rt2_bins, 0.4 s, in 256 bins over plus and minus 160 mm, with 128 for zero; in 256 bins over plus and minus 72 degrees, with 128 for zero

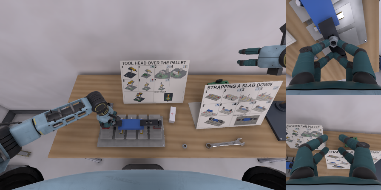R 498 -390 1269, 76 7 -64, 9 -100 0, 24, tips 19 -20 131, 19 20 131, -19 20 131, -19 -20 131. L 387 187 911, 2 -2 -100, -90 43 -2, 12, tips 18 14 129, 19 -14 130, -19 -5 130, -19 5 130. Base. Head 0 57. Camera 123 -1 1588, 54 0 -84, 0 -100 0

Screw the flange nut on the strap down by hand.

0 128 128 128 128 128 128 201 128 128 128 128 128 128 128 128 128 128 128 128 134 117 128 127 128 42 254 128 128 128 128 128 128 128 128 128 128 128 128 128 128 128 128 128
